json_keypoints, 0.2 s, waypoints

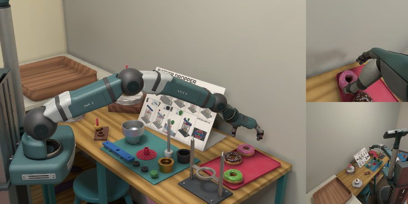R 842 205 95, 14 38 -92, 96 -26 4, 83, tips 15 -2 124, 21 96 125, 4 96 125. Base. Camera 383 -1345 971, 4 91 -42, 100 -5 -1
{"arm": {"points": [825.6, 159.9, 205.3, 792.5, 218.9, 93.5, 892.0, 191.7, 97.4], "thumb": [14.8, -2.2, 124.3], "index": [21.0, 95.6, 125.3], "middle": [4.1, 96.3, 125.4]}, "base": [0.0, 0.0, 0.000]}

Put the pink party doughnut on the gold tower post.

{"arm": {"points": [828.8, 157.8, 175.5, 796.8, 217.3, 63.7, 896.2, 189.4, 68.1], "index": [21.0, 95.8, 125.2], "middle": [4.0, 96.3, 125.4]}, "base": [0.1, -0.2, 0.000]}
